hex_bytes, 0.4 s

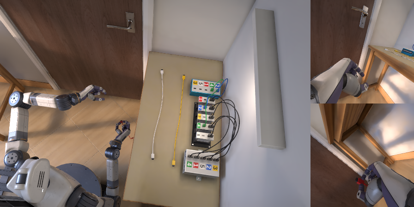R -162 1498 526, -27 11 96, 96 -1 27, 4, tips 17 32 107, 19 57 109, 7 45 62, -10 43 56, -22 42 51. L -251 1249 593, 81 58 -7, -23 21 -95, 10, tips 15 -29 124, 15 -64 125, 7 -44 74, -10 -40 66, -21 -39 60. Base. Camera 2000, 4 91 40, 100 -4 0

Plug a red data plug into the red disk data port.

9DF8047CA800800800FFF80080080080080080080080080080080080080080080097979C6EA800800800E36800800800800800800800800800800800800800800800800800800
